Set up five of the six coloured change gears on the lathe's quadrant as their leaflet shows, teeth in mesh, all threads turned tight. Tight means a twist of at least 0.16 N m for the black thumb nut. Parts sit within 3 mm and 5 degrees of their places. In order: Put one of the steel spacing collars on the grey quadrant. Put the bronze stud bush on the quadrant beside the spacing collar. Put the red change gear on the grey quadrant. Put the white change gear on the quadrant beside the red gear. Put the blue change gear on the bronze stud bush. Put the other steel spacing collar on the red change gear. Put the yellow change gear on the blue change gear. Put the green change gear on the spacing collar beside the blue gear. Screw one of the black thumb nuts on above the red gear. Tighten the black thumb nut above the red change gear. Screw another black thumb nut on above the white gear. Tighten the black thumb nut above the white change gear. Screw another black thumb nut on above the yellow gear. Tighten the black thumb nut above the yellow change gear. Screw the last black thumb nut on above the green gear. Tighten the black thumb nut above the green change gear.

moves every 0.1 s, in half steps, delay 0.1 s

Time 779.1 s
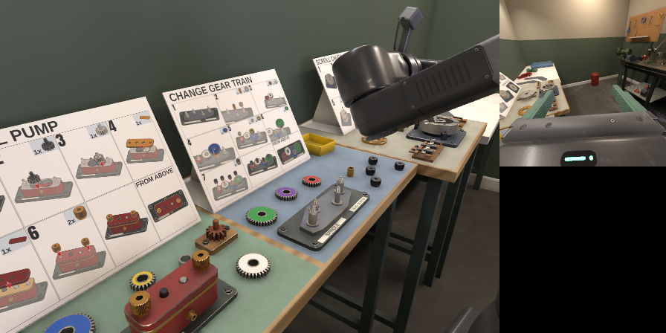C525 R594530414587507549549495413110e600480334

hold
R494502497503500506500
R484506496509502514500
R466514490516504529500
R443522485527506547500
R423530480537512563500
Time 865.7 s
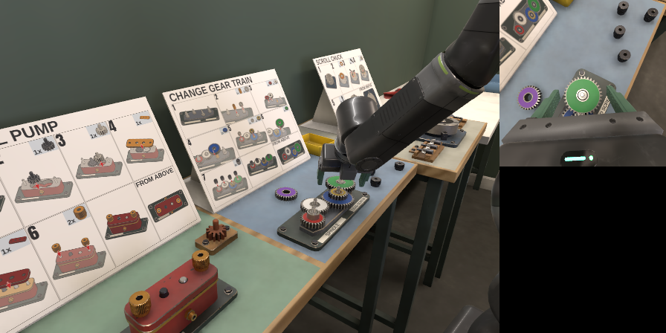C525 R555601439507584554599500487088e581483356

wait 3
R500494500
R501486501499500501500
R513476507493502502500
R527468515486506503500
R547470525476510508500
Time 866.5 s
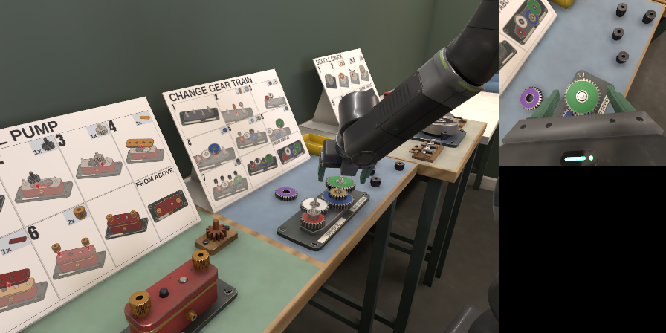C525 R556598440507585552599500487088e583483354

R565476536466512509460
R576492544458514510460
R579506547455516510460
R575518543458514510460
R565524536463512507500
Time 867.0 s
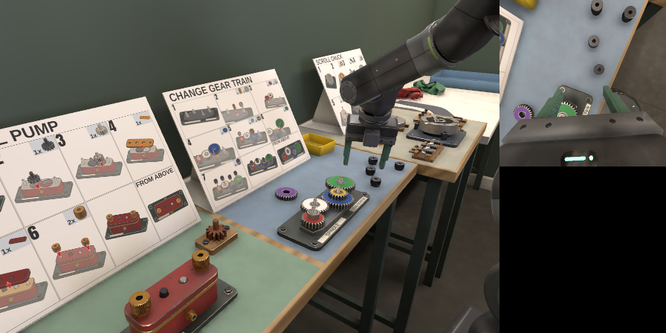C525 R573594450503598522597503474065e586484363

R546522524475510504500
R526516513484508502500
R511506502
R504500498499500499500
R500498497
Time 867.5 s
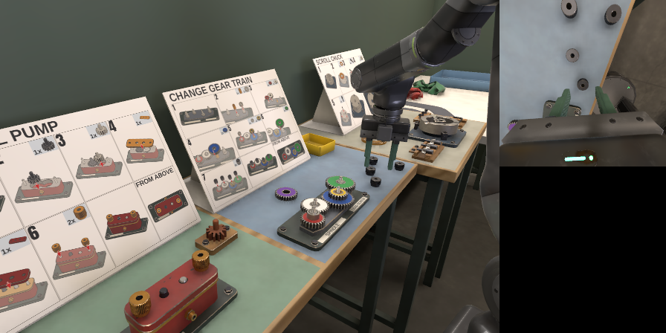C525 R584599457499600500594501466047e587490379

R499500499500500500500
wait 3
R500498497
hold
R498498496
hold
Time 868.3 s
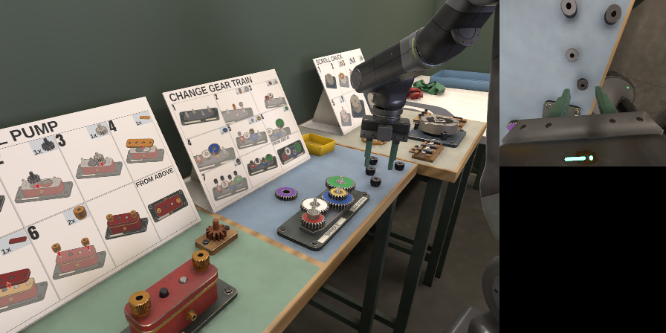C525 R584599457500600500594500467047e587490379

hold
hold
R500506497
R500516497
R499530499
R498538496
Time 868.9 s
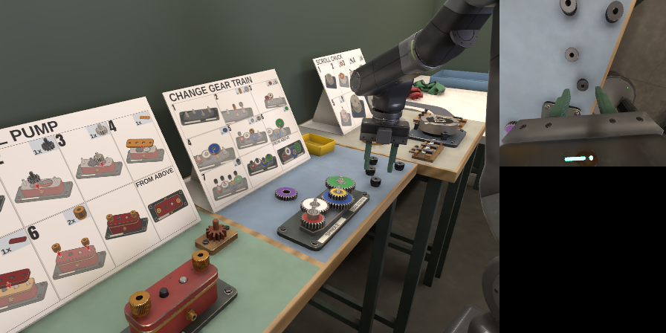C525 R583601456500600500594500467047e587490380

R498538496
R500534497
R500524497
R500512497500500500460
R499504499500500500460
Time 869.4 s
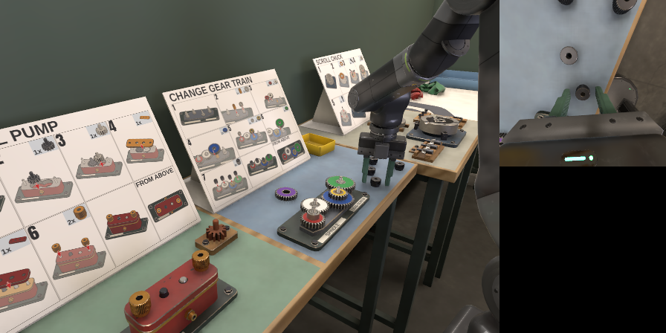C525 R583610456500600500594500467047e585493385

R499500499500500500460
hold
R501498499500500500460
R501498499500500500474
hold
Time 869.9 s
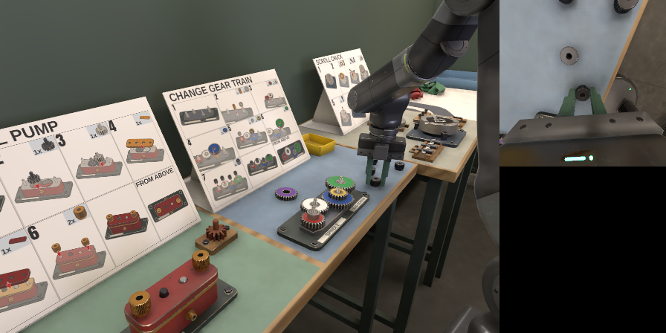C525 R583611456500600500594500467025e585493385

R500498497
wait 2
R498492496
R496482493501498499500
R487466482501490499500
R475450471500482500500
R462436456500472500500
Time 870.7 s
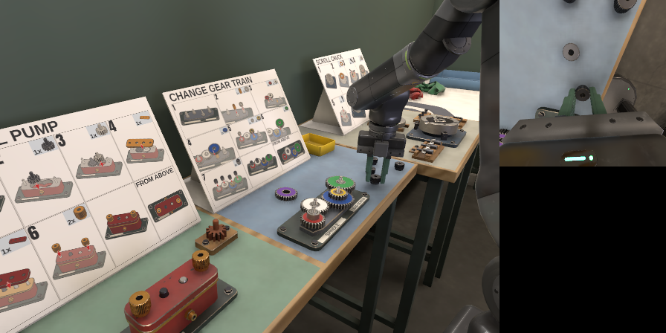C525 R582607455501600500595500470025e585491382

R452430443500462500500
R443436432499458501500
R437448430499458501500
R433464423500458500500
R428478419500458500500
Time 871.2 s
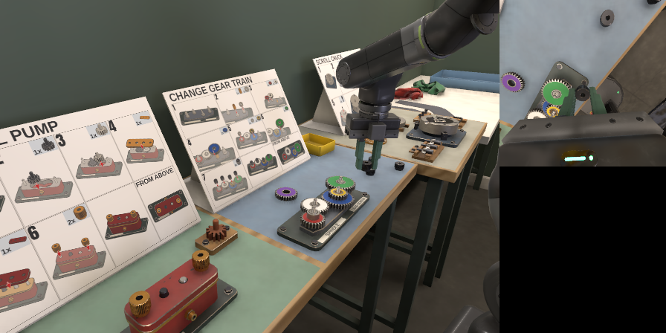C525 R568591439500600500600500504025e586484362

R425492416499456501500
R425500416499456501500
R424506415499456501500
R424512417499458501500
R430514426499462501500
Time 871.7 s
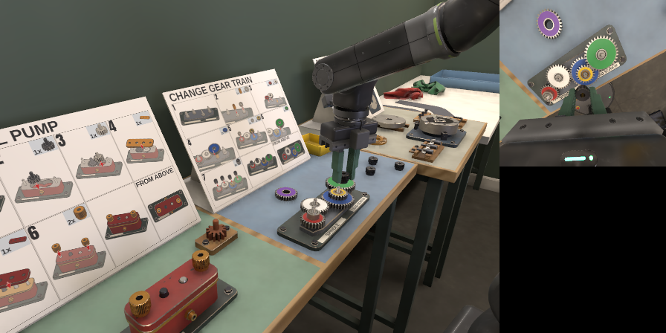C525 R548589417501600500590499544025e587481348

R443514435499468501500
R460510454499476501500
R477506472499486501500
R487504488500494500500
hold
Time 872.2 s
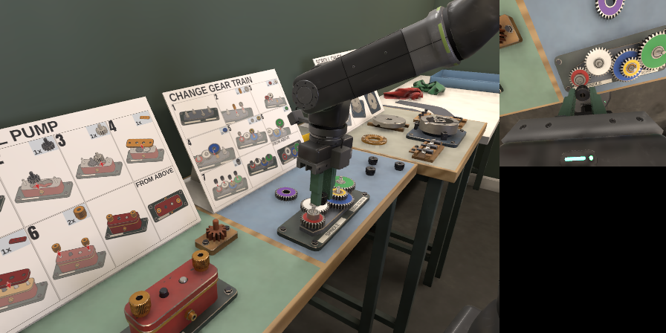C525 R535592402500600500575500566025e585481344

hold
R503498500
hold
R499498501
R497500503
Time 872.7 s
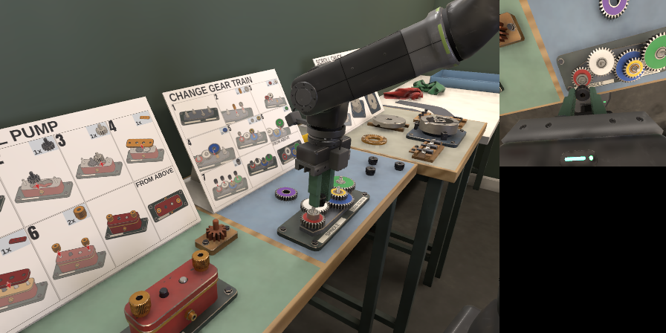C525 R534592401500600500575500566025e585481344

R496502507
R495502509500498500500
R493504507
R495508506
R499512504
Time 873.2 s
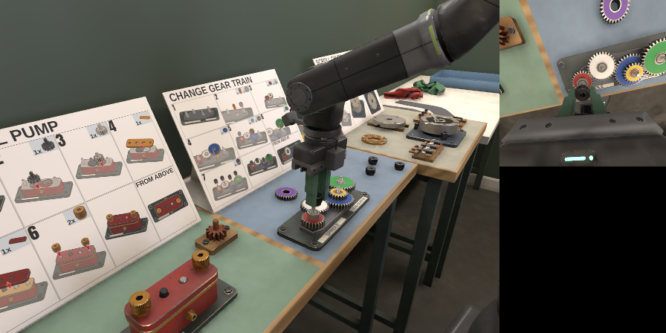C525 R533593403500600500574500567025e583481346

R501514501
R500514500
R500512500
R501508499
R500504500501508501500
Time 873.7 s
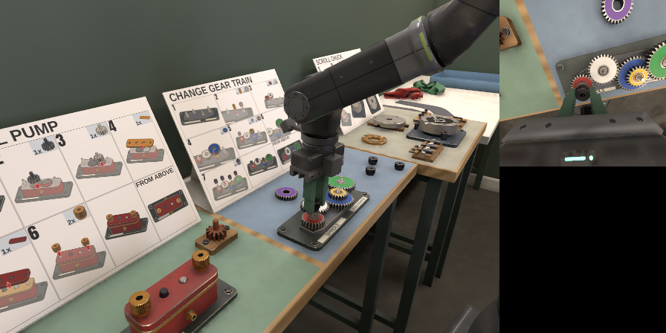C525 R532597403501600500574500567025e580482348

R500500500500550500500
R500500500500594500500
R501500501501614501500
R501500501500618500500
R501500501500620500500
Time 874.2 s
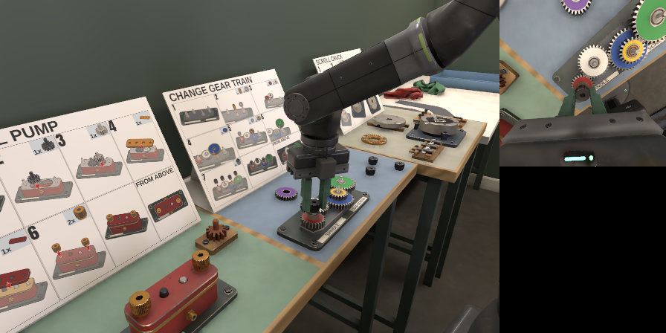C525 R532597403500600500599500514025e580482348

R503500500501620501500
R504500501500618500500
R504500501500618500500
R506500500500620500500
R506500500500620500500
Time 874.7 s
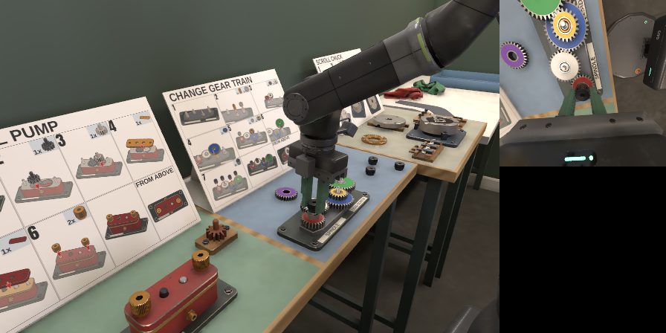C525 R532597404500600500556500417025e580482348

R506500500500618500500
R507500498500618500500
R507500498500620500500
R506500497500620500500
R506500497500618500500
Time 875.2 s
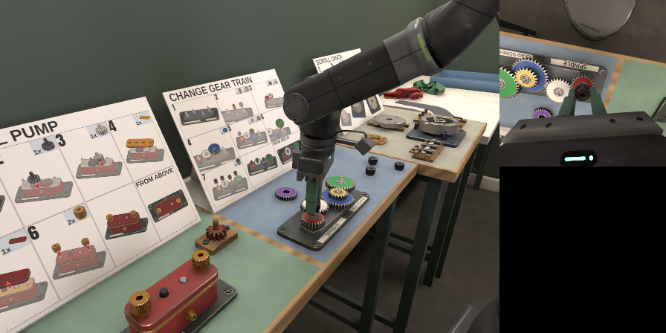C525 R532597404500600500449500414025e580482348

R506500497500618500500
R504500496500620500500
R504500496499620501500
R504500496499618501500
R504500496499618501500
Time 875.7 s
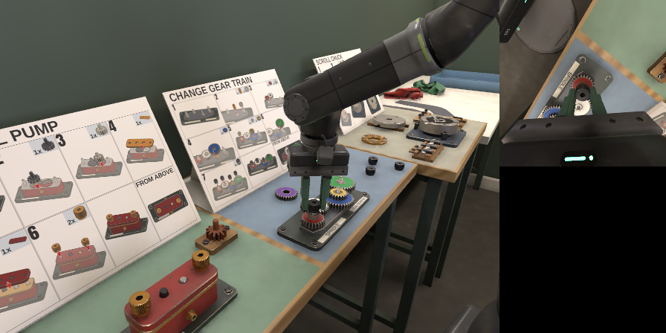C525 R532597404500600500400500509025e580482348

R503500494499618501500
R501500496499620501500
R501500496499620501500
R501500496500618500500
R500498497500618500500
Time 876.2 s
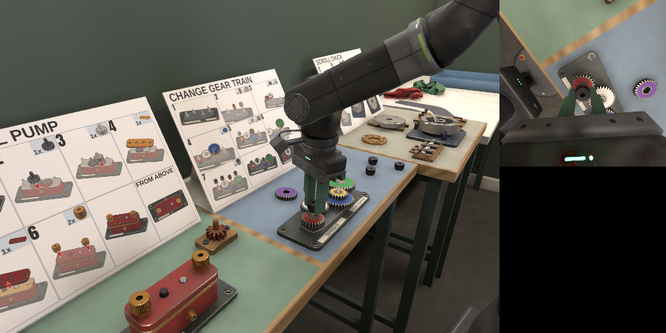C525 R532597404500600500465500594025e580482348

R500498497501610501500
R500498497501570501500
hold
hold
R500498500
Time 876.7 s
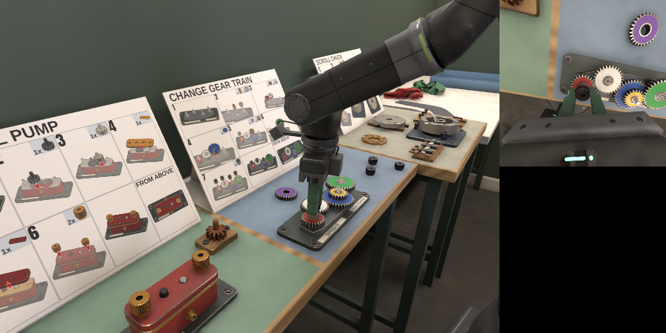C525 R532597404500600500539500592025e580482348

R500500500500500500511
hold
hold
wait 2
R501498499
R501498499500492500500
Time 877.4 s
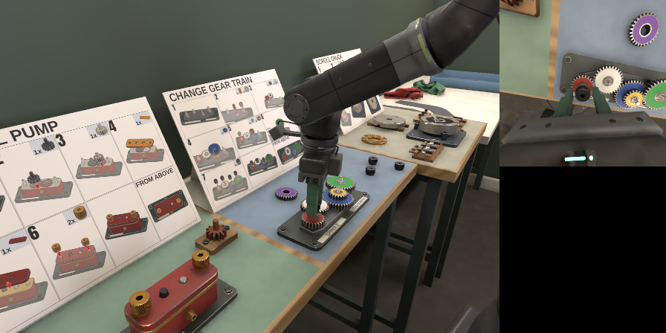C525 R532597404500600500539500592036e580482348

R501500499500450500500
R500500500500406500500
R500500500500386500500
R501498499500382500500
R501498499500382500500
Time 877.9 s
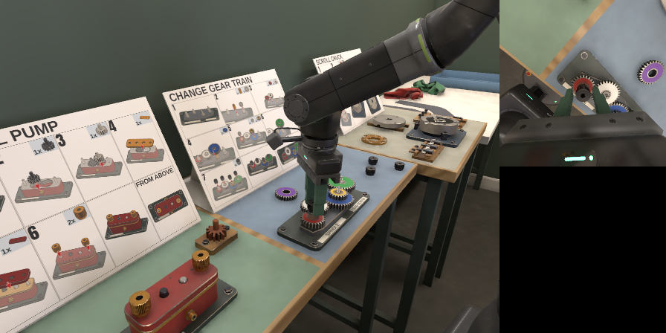C525 R532597404500600500470500596036e580482348

R501500499500382500500
R501500501500382500500
R501498501500382500500
R501498499500382500500
R501500499500380500500
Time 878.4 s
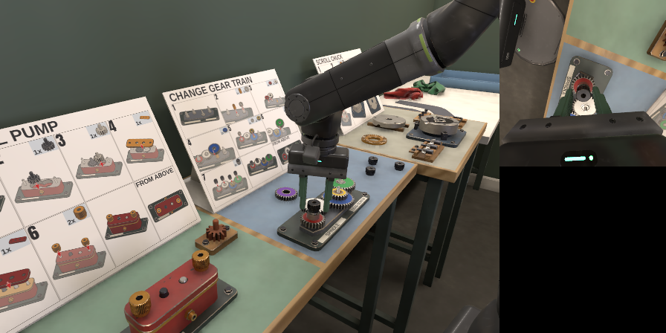C525 R532597404500600500401500515036e580482348

R501500499500380500500
R500500500500382500500
R500498500500382500500
R501498499500382500500
R501500499501382499500
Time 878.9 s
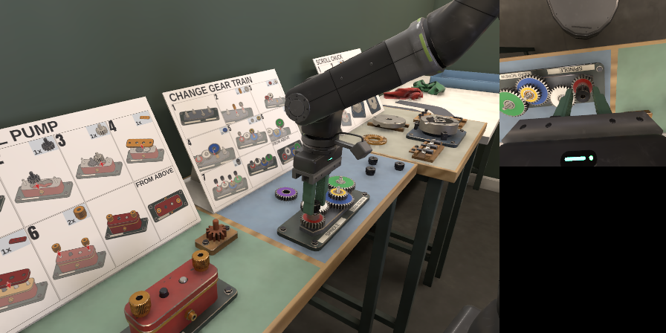C525 R532597404499600500444500417036e580482348

R500500500501382499500
R500500500500382500500
R503500500500382500500
R503500500500382500500
R500498500500382500500
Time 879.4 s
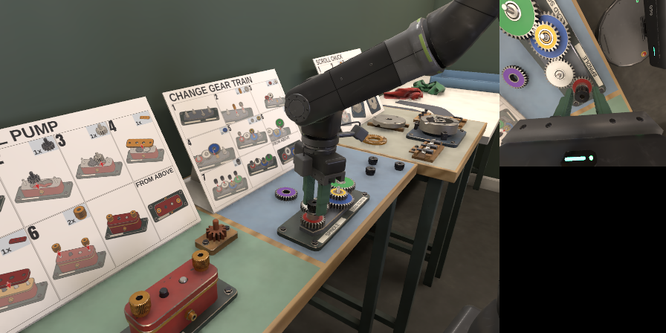C525 R532597404500600500550500413036e580482348

R500498500500382500500
R501500499500380500500
R501500499500380500500
R500500500500382500500
R500498500501382501500
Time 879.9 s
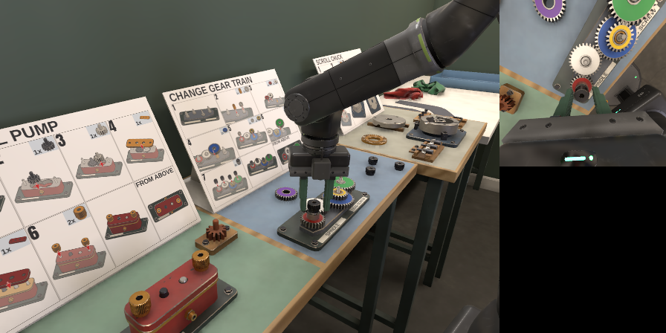C525 R532597404500600500600500508036e580482348

R501498499501390501464
R501498499500432500500
R500500500500476500500
hold
hold
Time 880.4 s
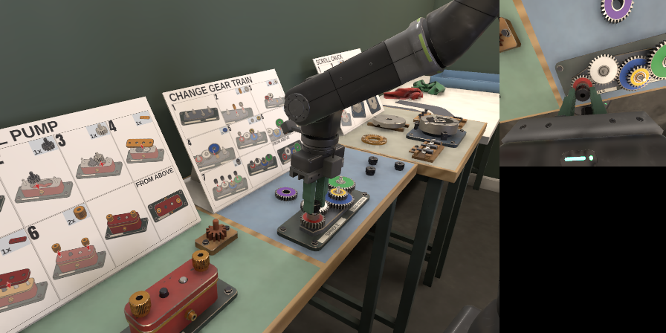C525 R532597404500600500575500566026e580482348

hold
R503500500500508500500
R503500500500550500500
R503500500500596500500
R503500500500616500500
R503500500500620500500
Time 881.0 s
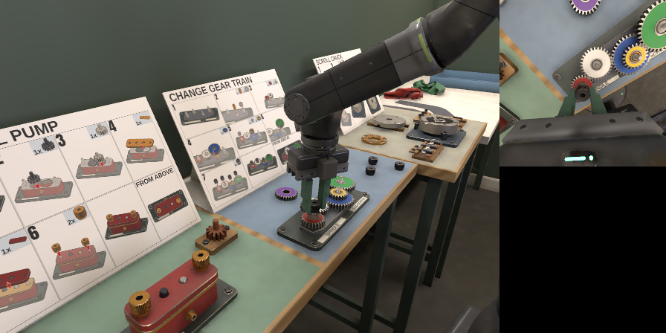C525 R532597404500600500597500524025e580482348

R503500500500620500500
R503500500500620500500
R503500500500620500500
R504500498500620500500
R504500498500620500500
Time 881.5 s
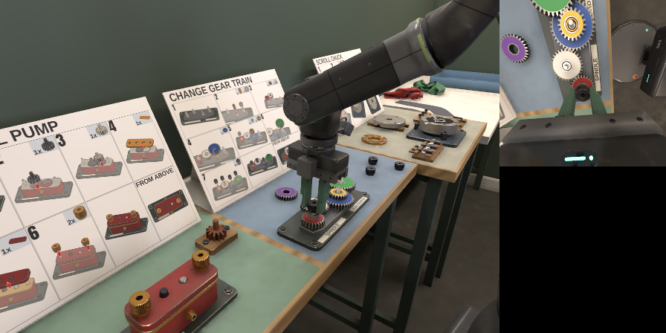C525 R532597404500600500564500423025e580482348

R504500498500620500500
R504500498500620500500
R504500498500620500500
R506500497500622500500
R506500497500622500500
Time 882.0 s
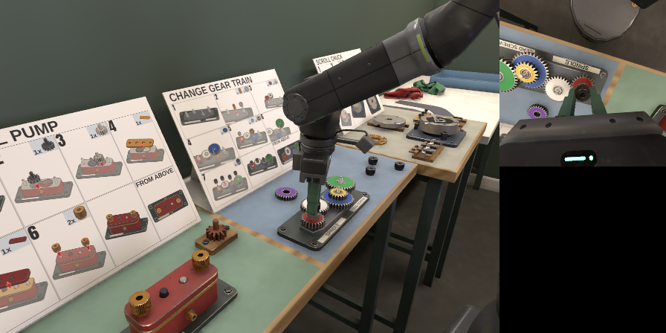C525 R532597404500600500458500409025e580482348

R506500497500620500500
R506500497500620500500
R506500497500620500500
R504500496500620500500
R504500496500620500500
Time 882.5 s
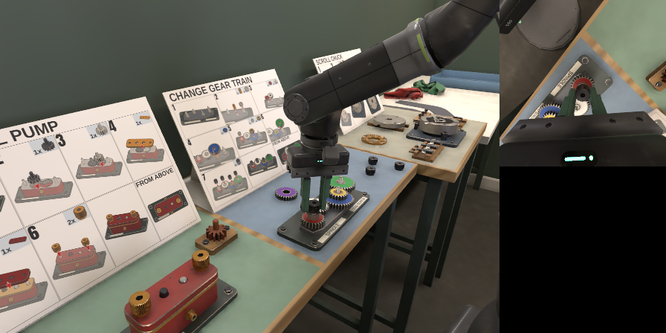C525 R532597404500600500400500499025e580482348

R504500496500620500500
R503500497500620500500
R503500497500620500500
R503500497500622500500
R503500497500620500500
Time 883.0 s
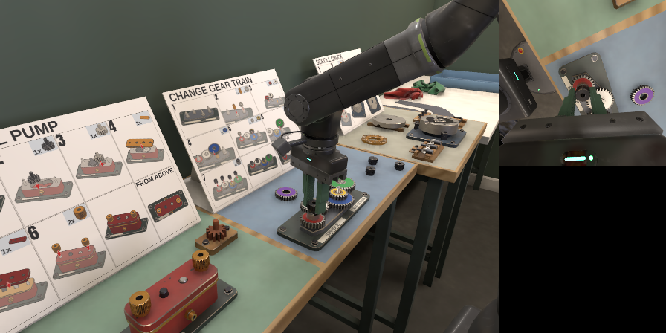C525 R532597404500600500456500590025e580482348

R503500497500620500500
R501500499500612500500
R501500499500570500500
R501500499500524500500
hold
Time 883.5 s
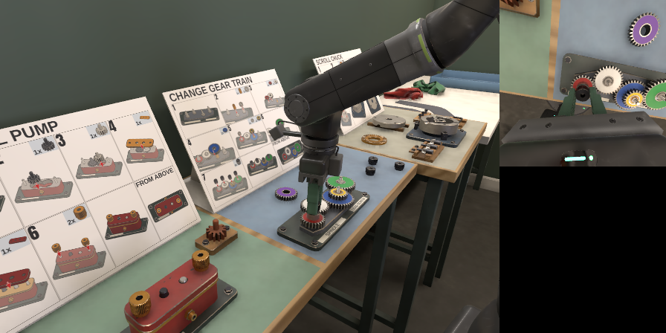C525 R532597404500600500540500592025e580482348

hold
R501500499500500500511
hold
hold
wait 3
R500500500500474500500
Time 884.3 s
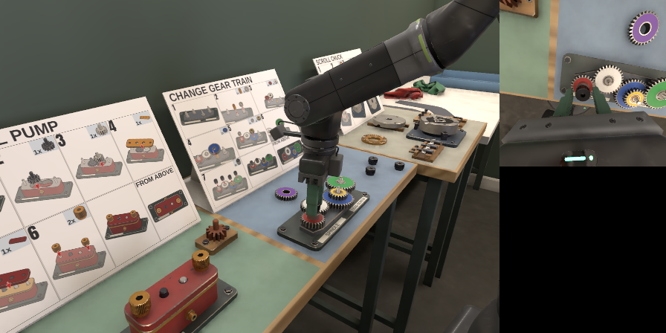C525 R532597404500600500541500591036e580482348

R500500500500426500500
R501498499500392500500
R501498499500382500500
R501498499500382500500
R501500501500382500500
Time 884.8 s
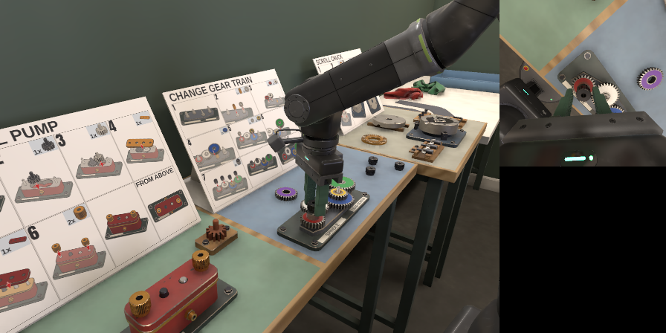C525 R532597403500600500461500592036e580482348

R501500501500380500500
R500500500500380500500
R501498499500382500500
R501498499500382500500
R501500499500382500500
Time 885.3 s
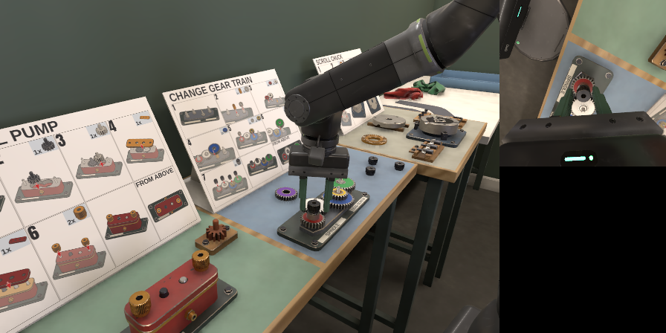C525 R532597404500600500400500505036e580482348

R500500500500382500500
R500500500500380500500
R501500499500380500500
R501500499500382500500
R500498500500382500500
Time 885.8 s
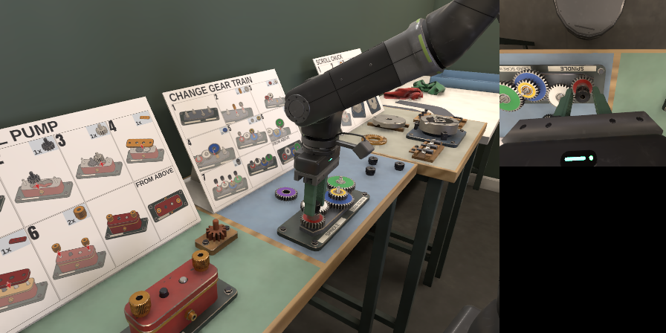C525 R532598404500600500453500412036e580482348

R501498501500382500500
R503500500501382499500
R501500499500380500500
R499498499500380500500
R500498500501382501500
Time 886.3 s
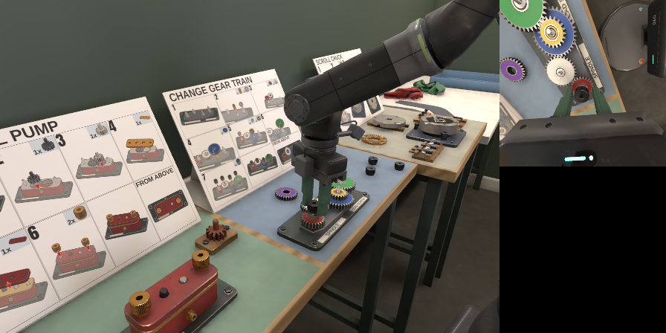C525 R532597404500600500559499419036e580482348

R501500499501382501500
R503500500500382500500
R500500500500382500500
R500500500500382500500
R501498499500380500500
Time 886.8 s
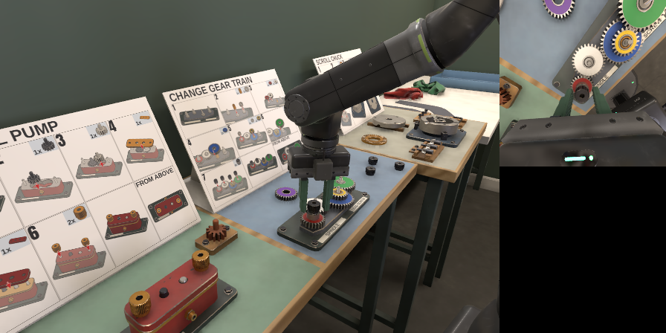C525 R532598404500600500598500518036e580482348

R501498499500408500464
R501500499500456500500
R500500500
hold
hold
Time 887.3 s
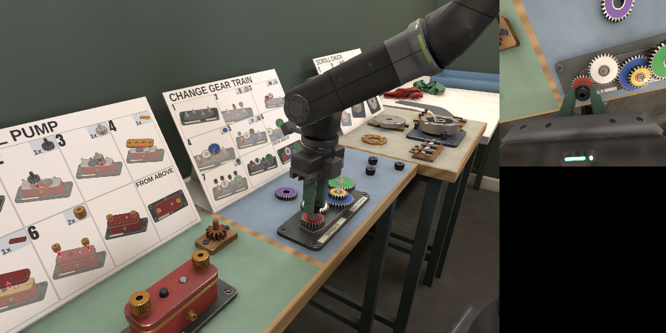C525 R532598403500600500575500566026e580482348

hold
R501498501500526500500
R501498501500574500500
R501498501500608500500
R501498501500620500500
R501498501500620500500
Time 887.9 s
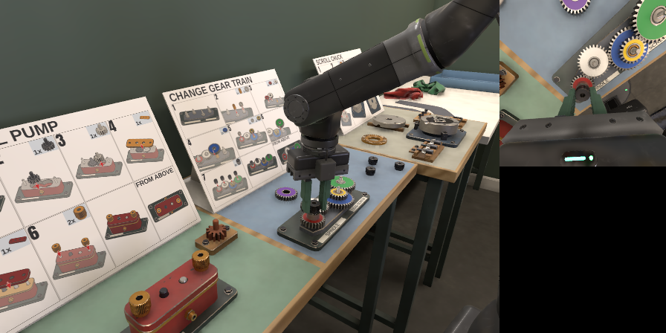C525 R532598403500600500599500513026e580482348

R504498501500620500500
R504498501500620500500
R504498501500620500500
R506498500500620500500
R506500500500622500500
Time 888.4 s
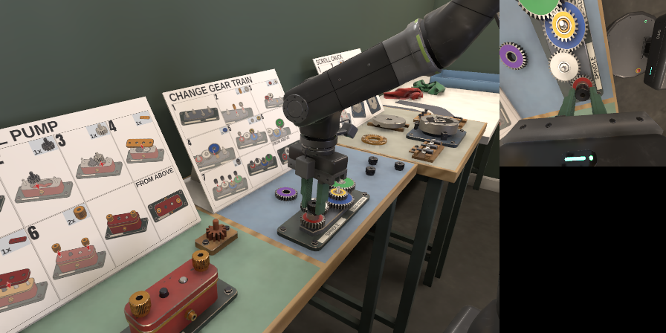C525 R532598404500600500555500417026e580482348

R506500500500622500500
R507500498500620500500
R507500498500620500500
R507500498499620499500
R507500496499620499500
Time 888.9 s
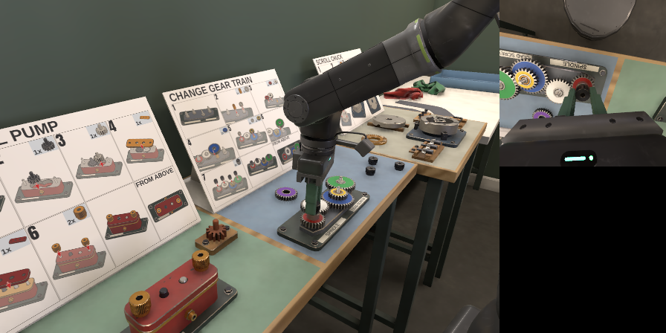C525 R531598404499600500448500414026e580482348

R507500496499620499500
R507500496499620499500
R505500494499622499500
R504500496499622501500
R504500496499620501500
